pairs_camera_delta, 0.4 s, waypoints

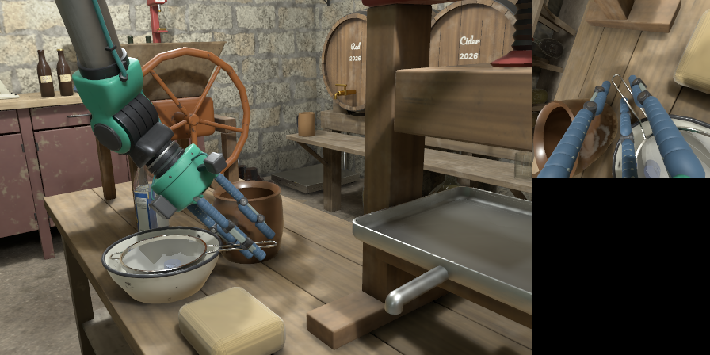R -16 115 776, 69 69 23, 6 26 -96, 43. Camera 387, -4 -96 -26

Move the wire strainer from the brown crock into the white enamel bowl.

position x=-29 y=-73 z=-33 rotation rx=-0.1 ry=+0.2 rz=-0.1
